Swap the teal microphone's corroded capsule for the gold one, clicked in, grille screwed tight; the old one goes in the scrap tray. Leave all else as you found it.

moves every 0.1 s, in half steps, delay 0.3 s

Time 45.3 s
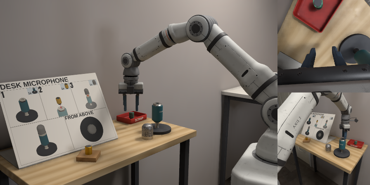C511 R489585581500600501600500497043e558490528

R473496392499498501500
R468498393
R464500398
R459504398499498499500
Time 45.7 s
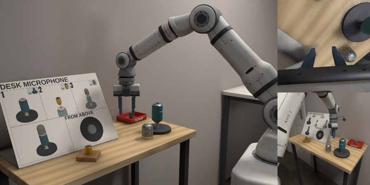C511 R484584557500600501600500499043e558484516

R455506400
R450508401
R449510402
R445512404
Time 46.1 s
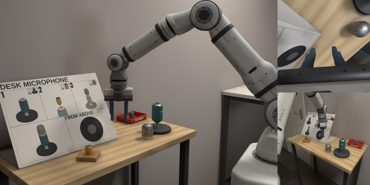C511 R477584537500600500600500500043e555484509

R443514405499498501500
R443514408
R452516422
R466520446500500500500
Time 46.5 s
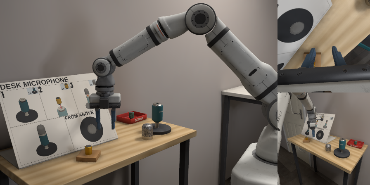C511 R464586513500600500600500500043e546489497

R482516469
hold
R499500499
hold
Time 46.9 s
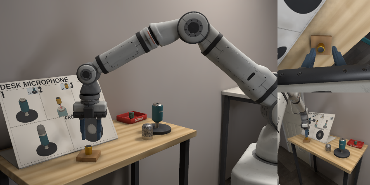C511 R456590499501600500600499501043e541494492

R500500500
R500510500
R496530502
R494542500
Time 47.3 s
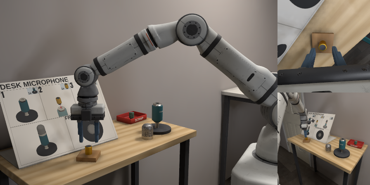C511 R455591498500600500600500501043e540495492

R497540500
R500528500
hold
R500502500
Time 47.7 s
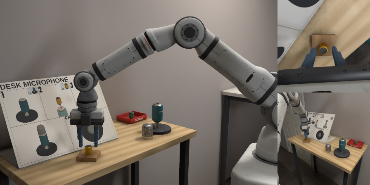C511 R454597498501600500600499501043e537499492

R501500499500500500460
R501500499500500500460
R500500500500500500460
R500498500500500500461
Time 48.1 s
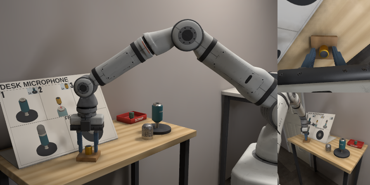C511 R454600498500600500600500501043e537499492

hold
hold
hold
hold
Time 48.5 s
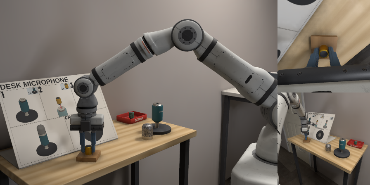C511 R454600497500600500600500501024e537499492

R500492500
R501482501
R501472501
R500466500
R499462499
R500464500
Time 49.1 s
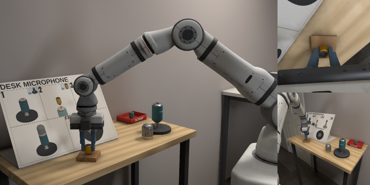C511 R454598498500600500600500501024e538498492

R500474500
R500484500
R500492500
R500496500
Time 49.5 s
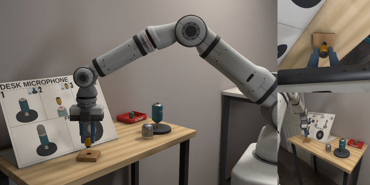C511 R454590498500600500600500501024e540496492

hold
hold
R509482508500498500500
R520466522
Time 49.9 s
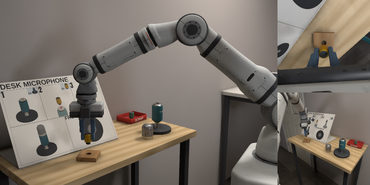C511 R454588498500600500600500501024e540495492

R538460544500496500500
R554464562500492500500
R565468574500492500500
R567472577500492500500
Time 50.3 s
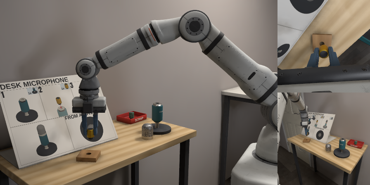C511 R457584501500600500600500502024e542493493

R567474577500492500500
R567474577501492499500
R567474577501492499500
R567476577501492499500
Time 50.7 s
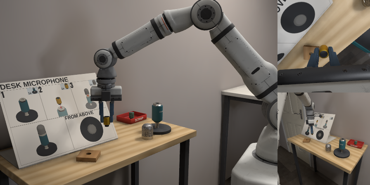C511 R473577519499600500600501509024e556481500

R566478579500490500500
R566478579500490500500
R567478577501492499500
R567478577501492499500
